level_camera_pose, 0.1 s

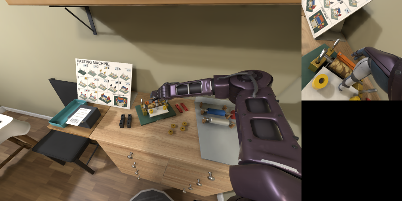R 23 445 466, -5 99 11, -33 -12 94, 81, tips 13 -11 103, 20 89 104, 5 83 106, -8 34 55, -18 33 50. Base. Camera 525, 0 68 73, 100 0 0
R506611367495599511467488594081t500500500i500500500m500500500r500500500l500500500 B500500500

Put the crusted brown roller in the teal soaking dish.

Ri500501500m501504499
